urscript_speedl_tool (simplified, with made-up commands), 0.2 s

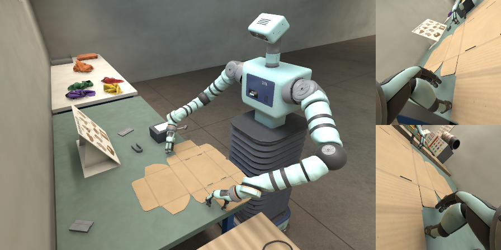R -133 777 1052, -6 98 -20, -25 -21 -95, 45, tips 12 10 105, 18 67 105, 3 68 105. L 93 777 647, -20 98 5, 94 21 -29, 44, tips 12 -11 104, 18 -67 105, 3 -67 105. Base. Camera 1576, -2 50 87, 100 4 0

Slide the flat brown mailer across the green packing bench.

right: speedl(in_tool([0.015, -0.004, -0.006, 0.00, 0.01, -0.03]), a=5)
right: rq_move(99)
right: set_thumb([0.000, 0.000, 0.000])
right: set_index([0.000, 0.000, 0.000])
right: set_middle([0.000, 0.000, 0.000])
left: speedl(in_tool([0.007, 0.009, -0.002, 0.02, -0.01, 0.04]), a=5)
left: rq_move(103)
left: set_thumb([0.000, 0.000, 0.000])
left: set_index([0.000, 0.000, 0.000])
left: set_middle([0.000, 0.000, 0.000])
set_base([0.000, 0.000, 0.00])
